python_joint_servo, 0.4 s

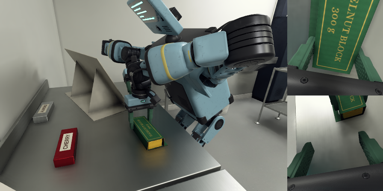R joints 129 15 -88 118 -92 48 -162, 351 137 102, -1 67 -74, 100 0 -1, 78. L joints -14 128 42 129 107 -68 153, 398 261 28, -1 -1 -100, 100 2 -1, 64. Torso joints 369. Base. Camera 596 773 371, -35 -86 -38, -93 37 1
right.servo_j([2.250, 0.259, -1.540, 2.063, -1.602, 0.844, -2.827])
right.gripper.move(0.078)
left.servo_j([-0.246, 2.230, 0.741, 2.247, 1.872, -1.185, 2.665])
left.gripper.move(0.064)
torso.move(0.369)
base.move(0.000, 0.000, 0.000)

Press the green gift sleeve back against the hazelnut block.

left.servo_j([-0.242, 2.225, 0.733, 2.268, 1.838, -1.167, 2.683])
left.gripper.move(0.075)
